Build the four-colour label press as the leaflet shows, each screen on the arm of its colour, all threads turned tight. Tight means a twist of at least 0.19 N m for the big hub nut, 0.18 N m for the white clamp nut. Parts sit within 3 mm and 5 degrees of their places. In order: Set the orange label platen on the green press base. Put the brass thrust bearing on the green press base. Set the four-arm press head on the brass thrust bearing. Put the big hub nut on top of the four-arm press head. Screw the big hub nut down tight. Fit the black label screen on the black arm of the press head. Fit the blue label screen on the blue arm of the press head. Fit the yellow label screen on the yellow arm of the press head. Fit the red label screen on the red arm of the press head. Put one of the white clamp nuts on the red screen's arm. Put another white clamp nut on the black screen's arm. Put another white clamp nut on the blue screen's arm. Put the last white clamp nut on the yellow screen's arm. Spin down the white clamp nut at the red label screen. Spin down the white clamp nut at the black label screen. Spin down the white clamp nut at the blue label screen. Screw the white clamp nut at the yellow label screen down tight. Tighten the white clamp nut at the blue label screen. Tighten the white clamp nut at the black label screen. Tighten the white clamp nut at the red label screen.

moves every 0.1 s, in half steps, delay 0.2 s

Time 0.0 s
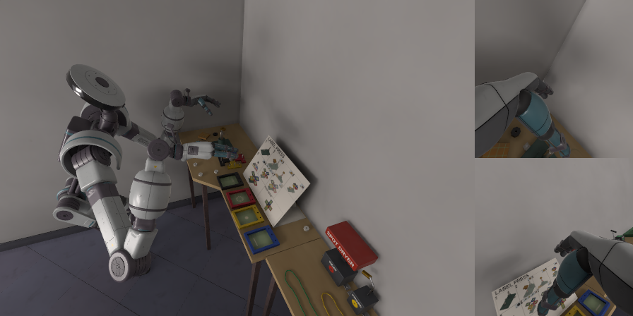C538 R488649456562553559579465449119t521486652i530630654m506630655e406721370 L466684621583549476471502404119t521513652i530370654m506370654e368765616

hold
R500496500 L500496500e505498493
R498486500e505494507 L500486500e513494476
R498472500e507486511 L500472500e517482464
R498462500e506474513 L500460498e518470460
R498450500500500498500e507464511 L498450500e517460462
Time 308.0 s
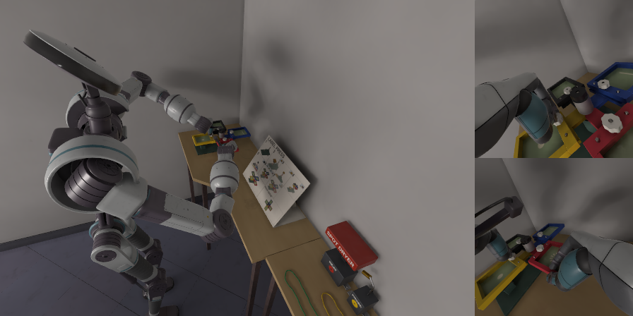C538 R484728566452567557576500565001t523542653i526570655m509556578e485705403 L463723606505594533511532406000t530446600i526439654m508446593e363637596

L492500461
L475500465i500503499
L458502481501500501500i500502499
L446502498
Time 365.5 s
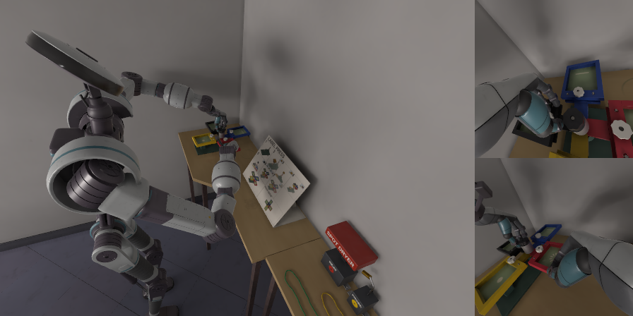C538 R485727566451566557576500565000t529555649i524573655m509556578e486704403 L476722623502600498447499415028t523468653i537419654m505422652e348637595

Lm501498501
Li495494501m501498502
Li494494500m501498501
Lm501498501
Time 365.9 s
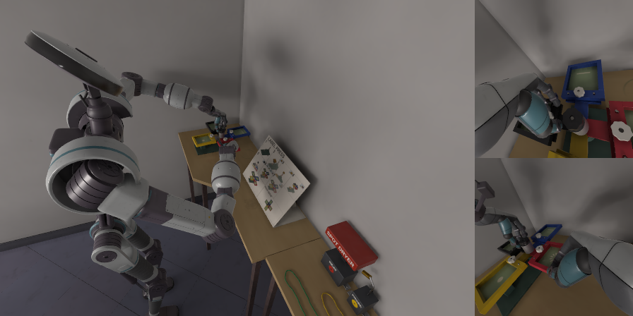C538 R485727565451566557576500565000t529555649i524573655m509556578e485705403 L476722622502600499448500415030t522469653i537418654m505418653e348637595

Li493494501m502498501
hold
Lt500497500i496499501m503500501
Lt500494500i498504500m502503500
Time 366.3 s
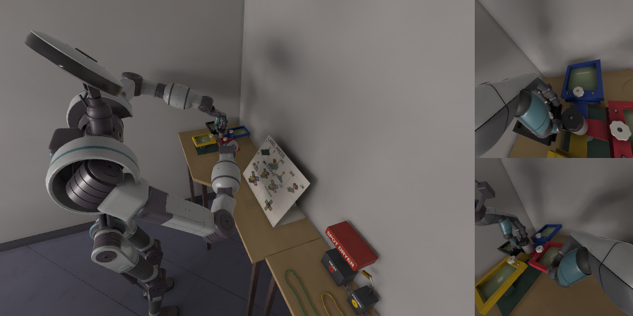C538 R485727565451566557576500565000t529555649i524573655m509556578e485705403 L476722622502600499447500415032t522469653i535417654m507417654e348637595

Li498505500m501504500
Lt500495500i497506500m500504500
Lt500496500i497507500m500504500
Lt500496500i496508499m500499500
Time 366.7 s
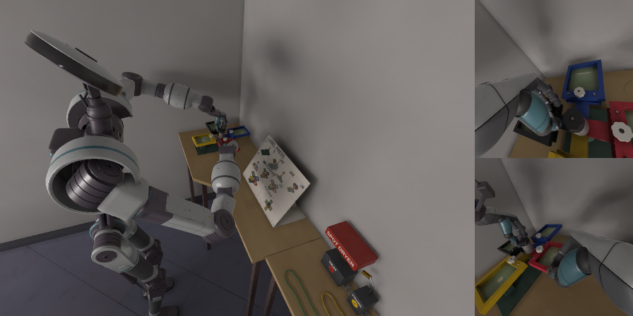C538 R485727566451566557576500565000t529555649i524572655m509556578e486705403 L476722623502600499448500415022t522463653i537420655m509420654e348637595

Lt500496500i496509499
Lt499496500i496510499
Lt499496500i496511499
Lt500496500i495513498
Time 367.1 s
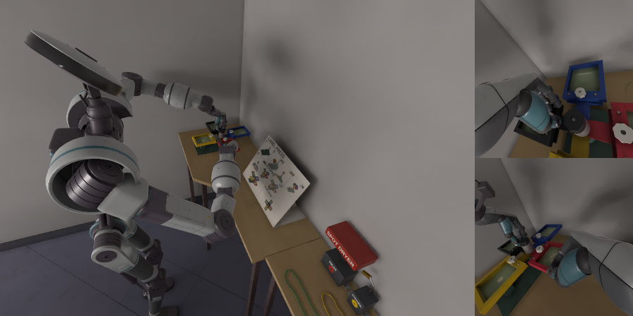C538 R485727566451566557576500565000t529555649i524572655m509556578e486705403 L476722623502600499449500414016t522458653i538423657m509420654e348637595

Lt500496498i496507497m500502499
L480506520502494504500t501485494i495512495m500508497
Rt496517492i505474488 Lt497474489i497510495m499513495
Lt496472489i497513495m499515495
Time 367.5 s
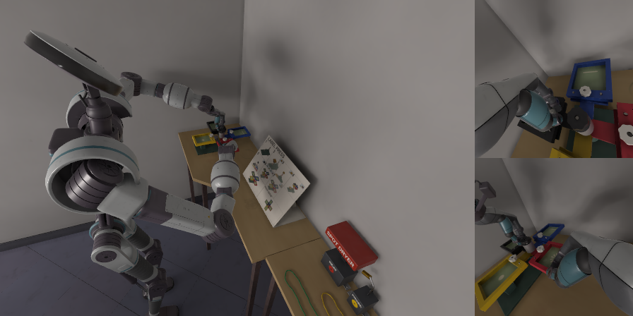C538 R484727566451566557575500566000t529552650i525569654m509556578e485705403 L474722624501600499450500413010t528456653i534432654m509419654e348637595

Rt497519491i505476489 Lt495473489i497512495m499514494
L485504511i497510496
L484504509500508503500t494474489i497507497m499515494
L484504509500540503500
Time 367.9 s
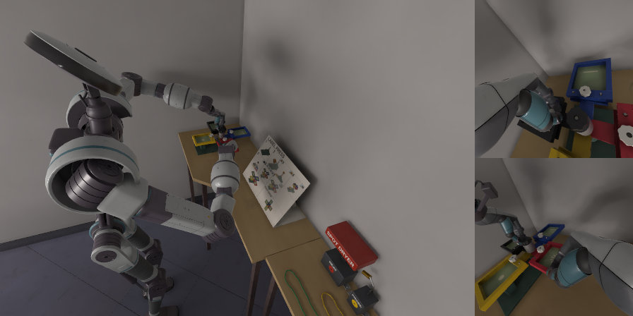C538 R484727566451566557575500566000t529552650i525568654m509556578e485705403 L474722624501600500450500413006t528454652i534436653m509419654e348637595

L485504511500566503500
L484504512500572500500t497475490i498510496m500514495
L484504512499566499500
L487504512499552499500i497512495m501514495
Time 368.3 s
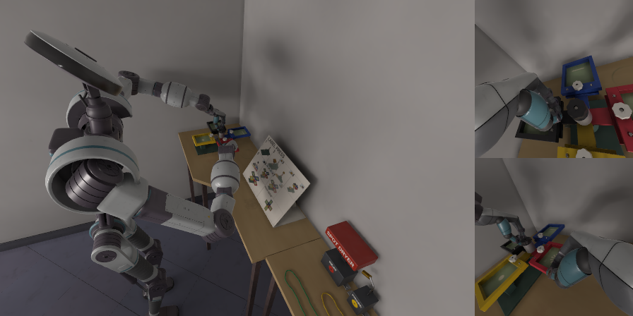C538 R484727566451566557575500566000t529552650i525568654m509556578e485705403 L473722623500600500422500437002t531450651i533435654m508420654e343634595

L489502512500528500500
Rt497522490i505475489 L489502512499510501500i497514494m500514495
Lt491484493
L488504511
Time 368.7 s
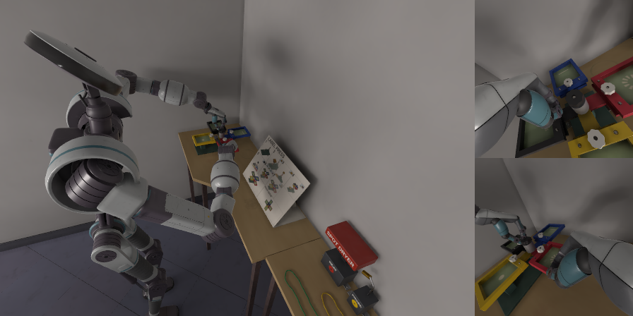C538 R484727566451566557575500566000t529552650i525568654m509556578e485705403 L473722624500600500409500458000t535443649i533433654m508422654e341633595

hold
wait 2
L489490509t493487494i496513495
L491476510t493497499i498506497m500510497
L491464510t491511503i499498499m501507499
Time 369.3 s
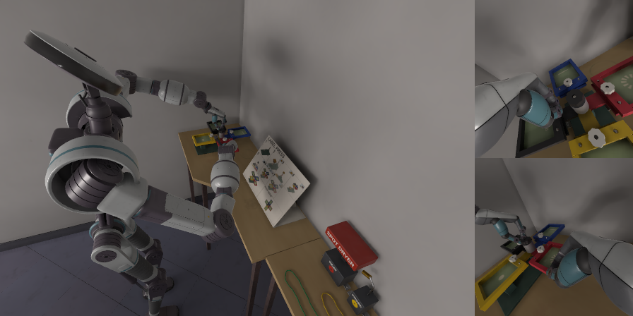C538 R484727566451566557575500566000t529552650i525568654m509556578e485705403 L473722624500600499409500458000t535442649i534433655m508422654e341633595

L489460509t489519506i500494500m501504500
L492474503t489516505
L500492500t494507502
Rt498525488i504477490
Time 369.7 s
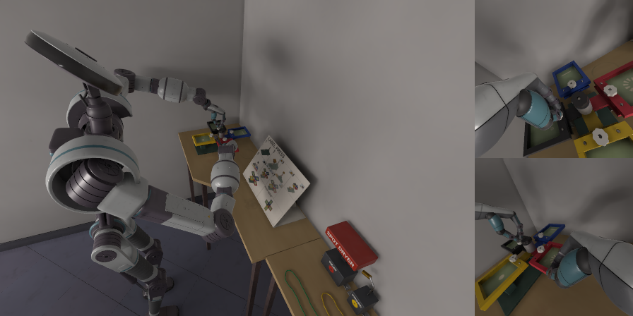C538 R483727566451566556575500566000t529552651i525567654m509556578e485705403 L471715625500600500409500458006t526454652i533428654m509427654e339631594

Rt498524489
hold
Rt497521491i503473487
hold
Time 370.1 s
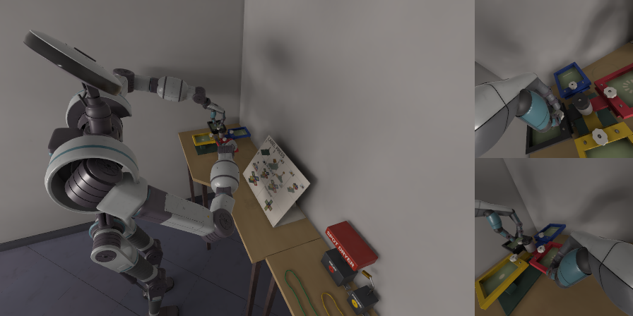C538 R483727566451566557575500566000t529552651i528566654m509556578e485705403 L472715625500600500409500458010t522457653i533426655m509427654e339631594

Rt493493503i498502501m500498514
Ri499500501
Rt494500500i500497499m500500510
Rm500501501
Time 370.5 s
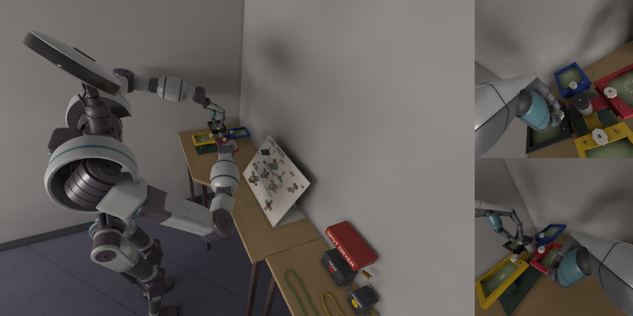C538 R483727566451566557575499566000t528550652i525567655m509554586e485705403 L472715625500600500409500458011t522457653i533426655m509427654e339631594

Rt494503499i501494498m500500498 L501502501
Ri501493498m500500497
Rt494504499i501492497 L503502500
Rt494505499i501491497m500500498
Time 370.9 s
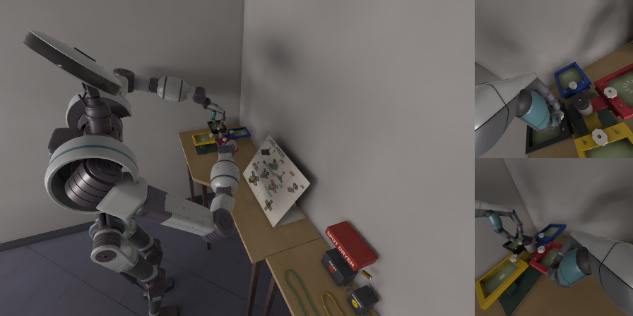C538 R483727566451566557575500566000t528551652i525568655m509554590e485705403 L472715625500600500409500458011t522457653i533426655m509427654e339631594

hold
R501500499t495507498i502490497m500500498
R500482500t495507497i502488496m500500498
R501466501t495508497e514484502
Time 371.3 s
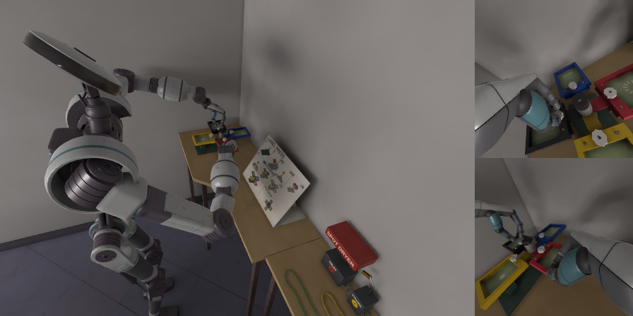C538 R483726566451566556575500566000t528552652i525567655m509554587e486705403 L472715625500600500409500458011t522457653i533426655m509427654e340632595

R501452501t496509497i502487496m500500499e519478503
R501462499t497510496i502487495m500500499
R499482499t497511496i502485494m500500499
Rt498513496i503485494m500500499
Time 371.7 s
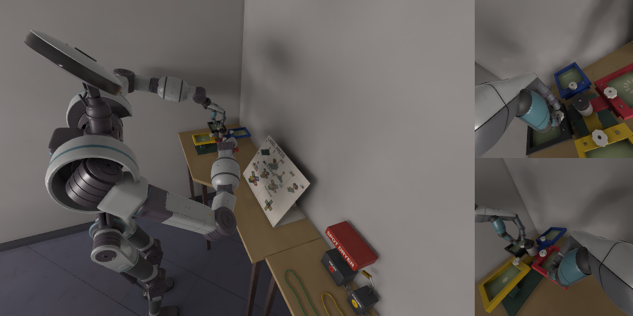C538 R483719566451567556575500566000t526551652i525566655m509554586e488701403 L472715625500600500409500458011t522457653i533426655m509427654e339631595

Rt498513495i503484494m500500499
Rt498514494i503483493m500500499
Rt498515494i503482493m500500498
Rt497508497i502488496m500500496
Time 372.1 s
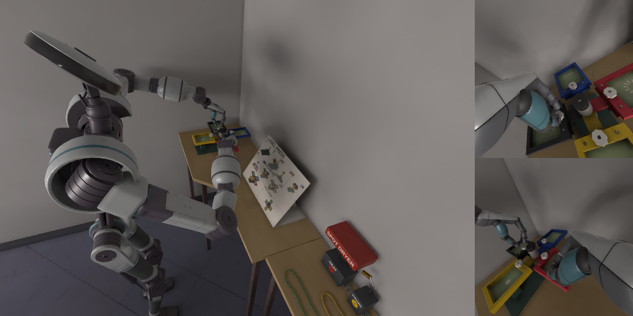C538 R483718566451567556575500566000t526552652i525566655m509554584e488701404 L472715625500600500409500458011t522457653i533426655m509427654e339631595

Rt496500500i501496499
Rt496498500i500498500m500501497
R500500500i500498499m500501501 L500498500
Rm500500503 L500486500
L500472500
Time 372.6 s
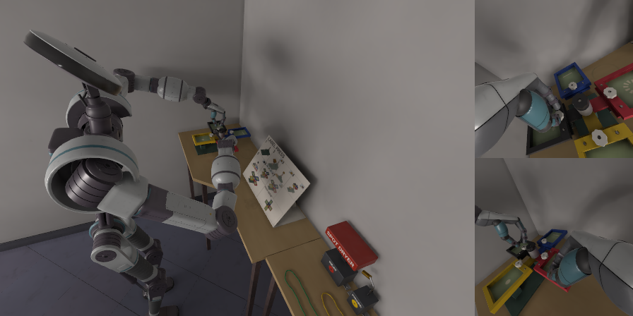C538 R483718566451567556575500566000t523549653i525567656m509555580e488701404 L472715625500600500409500458011t522457653i533426655m509427654e339631595

Rm500499503 L500464500
Rm500500502 L500466500
Rt499502499 L500480500
L500494500
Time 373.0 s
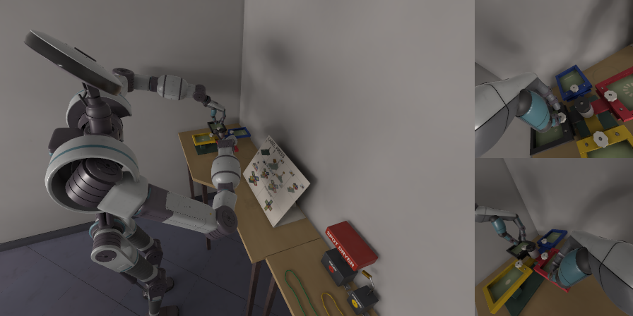C538 R483718566451567556575500566000t523549652i525566655m509554584e488701404 L472709625500600500409500458011t522457653i533426655m509427654e338630594

hold
hold
hold
Ri500497499
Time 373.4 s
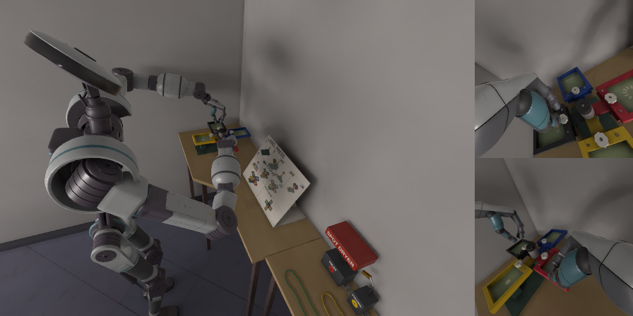C538 R483718566451567556575500566000t522549652i525567655m509555585e488701403 L472707625500600500409500458011t522457653i533426655m509427654e338630594

hold
L499498499
hold
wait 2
R500482500
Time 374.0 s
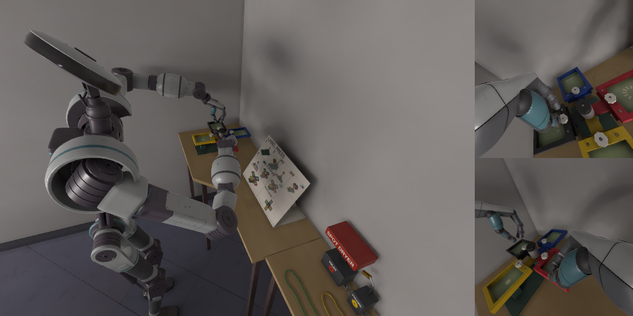C538 R483718566451567556575500566000t522549652i525566655m509555585e488701403 L472707625500600500409500458011t522457653i533426655m509427654e338630594

R500462500t499503500i500496499
R500450500
R500456500
R500472500
hold
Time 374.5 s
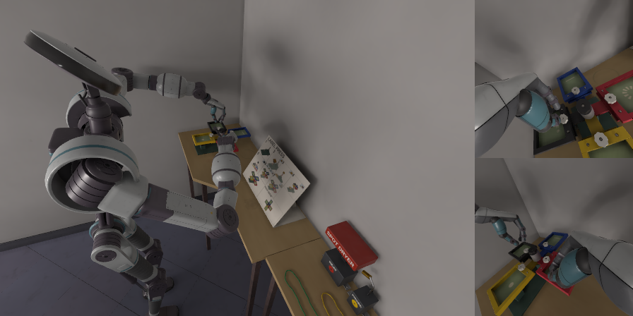C538 R483711566451567556575500566000t522549653i525566655m509555585e490699404 L472707625500600500409500458011t522457653i533426655m509427654e338630594

R500500500
Rt500502499i501497499
hold
hold
Ri500497499
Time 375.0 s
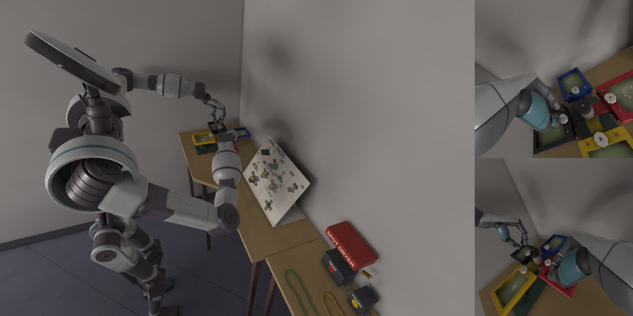C538 R483708566451567556575500566000t522549652i525566655m509555585e491698405 L472707625500600500409500458011t522457653i533426655m509427654e338630594

hold
R500504500500502500500t499501499
R494516498499516499500t499496500i499503500m500500502
R487532497499530499500t499487501i498513501m500500505
R484542497500538500500t499482501i497519500m500500507e432568507
R490538499500538500500i498516500m500500506e431562508
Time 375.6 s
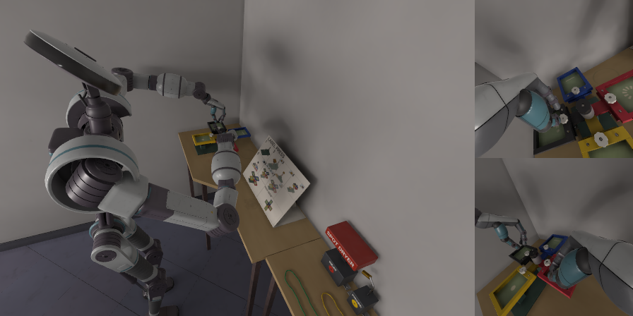C538 R483710566455567559580500561000t522547652i525568655m509555586e486704405 L472707625500600500409500458011t522457653i533426655m509427654e338630594

R496524499501526499500t500492500m500500503e452540508
R499510499501512499500
hold
hold
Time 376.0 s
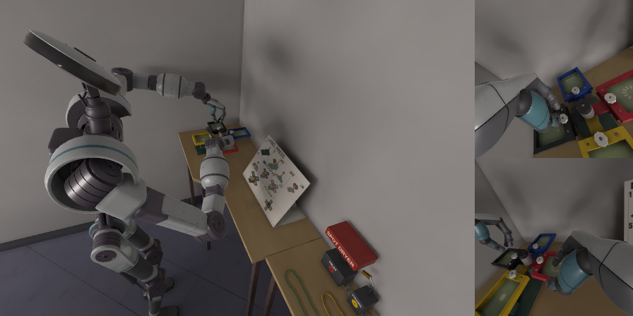C538 R481717566468567567590500543020t521531653i522586655m509555593e476712406 L472707625500600500409500458011t522457653i533426655m509427654e338630594

hold
R499502501
hold
hold
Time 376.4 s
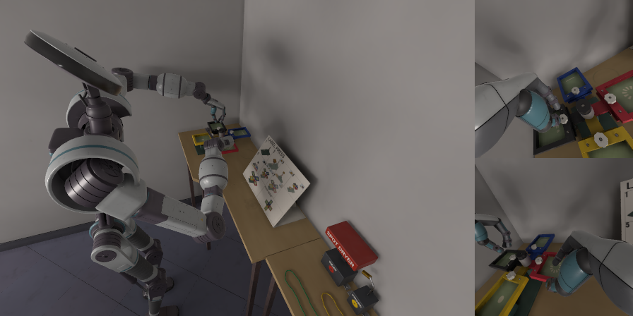C538 R482717566469567568591500542020t521530653i522586655m509555593e476712406 L472707625500600500409500458011t522457653i533426655m509427654e338630594

R500520500
R499538501499500501500
R497546500
R497534500
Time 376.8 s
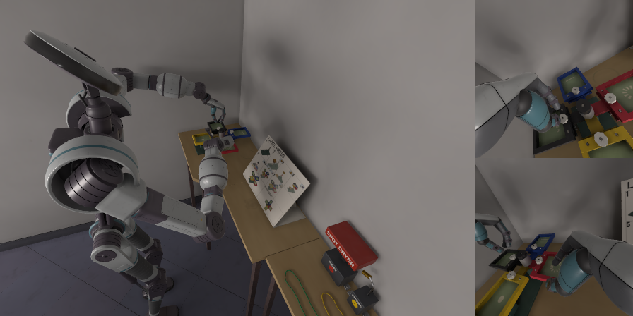C538 R482719566469567567591500542020t521530653i522586655m509555593e475714405 L472707625500600500409500458011t522457653i533426655m509427654e338630594

R500530500
R500524500e496504496
R500516500e498502496
Re500500497
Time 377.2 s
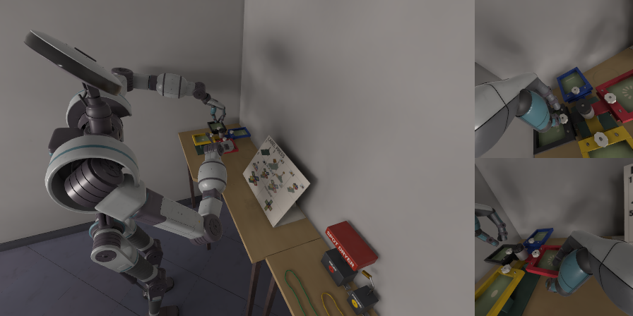C538 R481727566469567567591500542020t521530653i522586655m509555593e473716405 L472707625500600500409500458011t522457653i533426655m509427654e338630594

hold
R500502500
Ri500500499
hold
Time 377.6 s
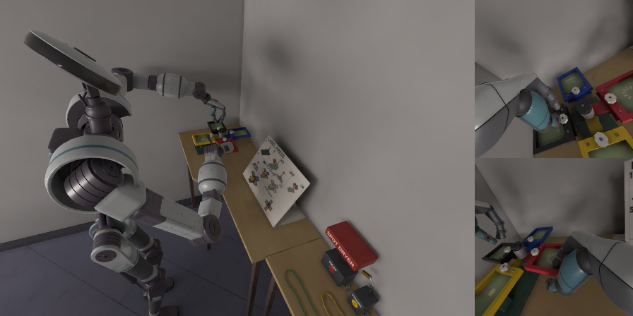C538 R481728566469567567591500542020t521530653i523586655m509555593e473716404 L472707625500600500409500458011t522457653i533426655m509427654e338630594

hold
Ri499501500
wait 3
Ri499501501
hold
R500502500
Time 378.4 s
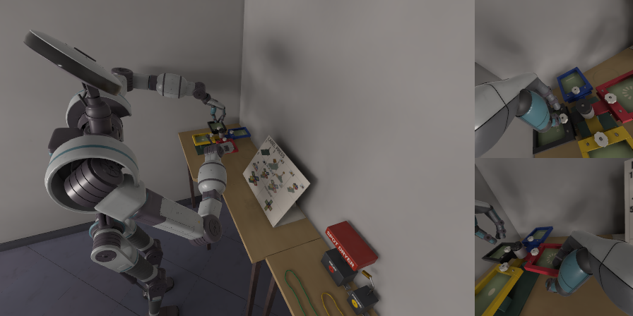C538 R481728566469567567591500542021t521530653i522586655m509555593e473716404 L472707625500600500409500458011t522457653i533426655m509427654e338630594

R500502500
hold
R500502500
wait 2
Rt500504500i500495500
Rt500505500i501493500
Rt500505500i501493500
